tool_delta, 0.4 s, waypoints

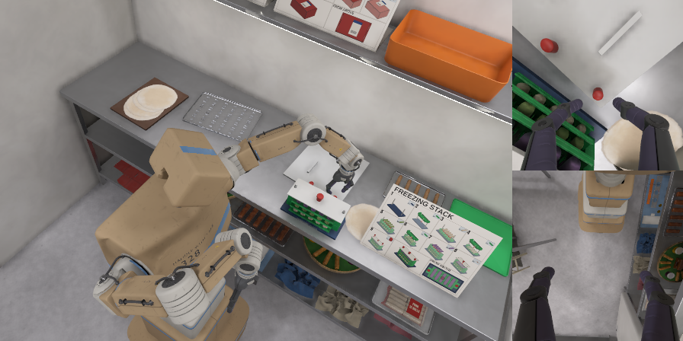R 66 1172 456, 0 100 0, 52 0 85, 126, tips 0 -74 146, 0 74 147. L 483 1342 983, 0 100 0, 97 0 23, 45, tips 0 31 146, 0 -31 147. Base. Camera 1414, 7 78 62, 100 -9 0

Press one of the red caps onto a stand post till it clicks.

R500500500500500500500 L496500527500500509493t500499500i500502500
